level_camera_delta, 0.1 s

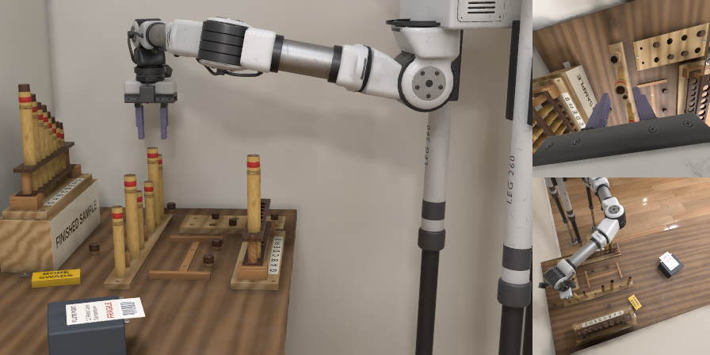R -260 330 1743, 0 100 1, 100 0 -6, 40. Base. Camera 1308, 0 24 97, 100 1 0

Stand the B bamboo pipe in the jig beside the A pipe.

R500503500 B500500500
